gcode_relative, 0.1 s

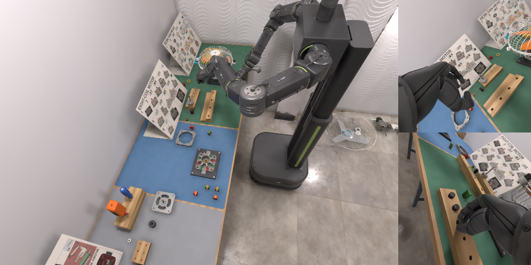R 383 -165 33, 3 2 -100, 78 63 3, 10, tips 12 26 105, 21 48 106, 5 48 105, -8 33 55, -18 33 50. L 543 127 310, -3 -14 -99, -97 25 0, 12, tips 14 -22 90, 15 -56 92, 5 -37 62, -8 -34 55, -18 -34 49. Base. Camera 303 985 1127, 20 -54 -82, -97 -22 -9

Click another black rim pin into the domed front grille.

T1 G91 G1 X0.0 Y0.0 Z0.0 A0.0 B0.0 C0.0 S0.0
T1 M100 (thumb) 0.5 5.8 -1.9
T1 M100 (index) -0.4 -2.4 -1.2
T1 M100 (middle) -0.4 -2.8 -1.9
T1 M100 (ring) 0.0 0.5 -1.4
T1 M100 (little) -0.2 0.0 -1.5
T2 G91 G1 X0.0 Y0.0 Z0.0 A0.0 B0.0 C0.0 S11.4
